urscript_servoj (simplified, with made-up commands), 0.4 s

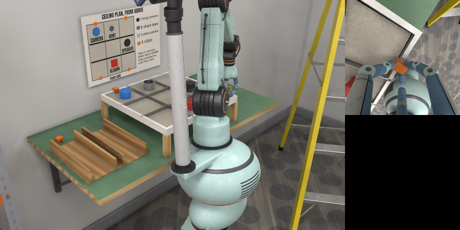R joints 63 7 129 6 42 112, 149 -315 173, -3 0 -100, -100 0 3, 27, tips 0 -26 147, 16 8 148, -18 9 148. Torso joints 303. Base. Camera -815 957 891, 64 -61 -47, -69 -73 0
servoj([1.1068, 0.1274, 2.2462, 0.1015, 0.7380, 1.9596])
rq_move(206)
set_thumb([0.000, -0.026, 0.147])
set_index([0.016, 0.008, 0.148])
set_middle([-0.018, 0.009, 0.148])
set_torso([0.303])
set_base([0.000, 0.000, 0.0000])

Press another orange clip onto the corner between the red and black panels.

servoj([1.1034, 0.1346, 2.2496, 0.1015, 0.7288, 1.9625])
rq_move(232)
set_thumb([0.000, -0.018, 0.144])
set_index([0.002, 0.002, 0.142])
set_middle([-0.004, 0.003, 0.142])
